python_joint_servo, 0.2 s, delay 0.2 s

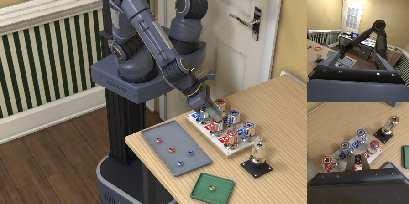R joints 7 20 -10 112 43 23 88, 518 -247 94, 54 36 -76, 55 -83 0, 19. L joints -15 -10 -9 121 69 72 80, 307 33 390, 6 -100 -7, -99 -7 13, 110. Torso joints 522. Camera 1257 -1405 1145, -54 60 -59, 76 65 -2
right.servo_j([0.128, 0.354, -0.168, 1.948, 0.755, 0.404, 1.543])
right.gripper.move(0.019)
left.servo_j([-0.268, -0.168, -0.150, 2.115, 1.208, 1.250, 1.393])
left.gripper.move(0.110)
torso.move(0.522)

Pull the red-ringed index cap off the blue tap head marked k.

right.servo_j([0.118, 0.358, -0.177, 1.945, 0.744, 0.406, 1.557])
right.gripper.move(0.031)
